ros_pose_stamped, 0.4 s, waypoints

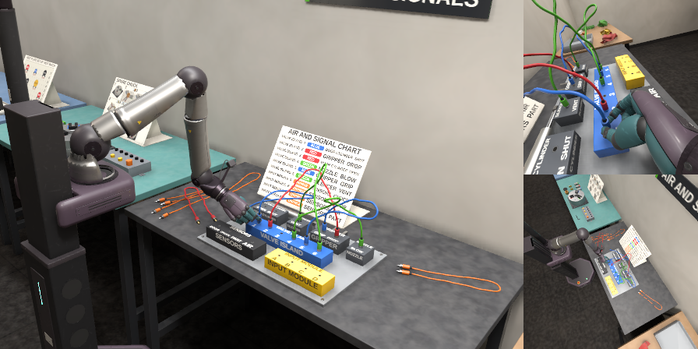R 503 -266 878, 66 -31 -69, -42 -91 0, 0, tips 17 37 124, 16 60 125, 7 45 63, -10 43 56, -22 42 51. Base. Camera -658 -1324 1726, 68 61 -40, 67 -74 2
pose: {position: {x: 0.5033, y: -0.2659, z: 0.8777}, orientation: {x: 0.897, y: -0.197, z: 0.386, w: 0.087}}
gripper: {position: 0.0004}
thumb: {thumb_x: 0.0174, thumb_y: 0.0369, thumb_z: 0.1235}
index: {index_x: 0.0161, index_y: 0.0595, index_z: 0.1249}
middle: {middle_x: 0.0068, middle_y: 0.0450, middle_z: 0.0627}
ring: {ring_x: -0.0103, ring_y: 0.0428, ring_z: 0.0555}
little: {little_x: -0.0222, little_y: 0.0422, little_z: 0.0506}
base: {forward: 0.0000, left: 0.0000, turn_left: 0.000}

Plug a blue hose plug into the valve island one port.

pose: {position: {x: 0.5037, y: -0.2601, z: 0.8628}, orientation: {x: 0.899, y: -0.198, z: 0.382, w: 0.082}}
gripper: {position: 0.0000}
thumb: {thumb_x: 0.0188, thumb_y: 0.0676, thumb_z: 0.1086}
index: {index_x: 0.0220, index_y: 0.0284, index_z: 0.1089}
middle: {middle_x: 0.0067, middle_y: 0.0450, middle_z: 0.0629}
ring: {ring_x: -0.0104, ring_y: 0.0430, ring_z: 0.0552}
little: {little_x: -0.0216, little_y: 0.0417, little_z: 0.0512}
base: {forward: 0.0000, left: 0.0001, turn_left: 0.000}
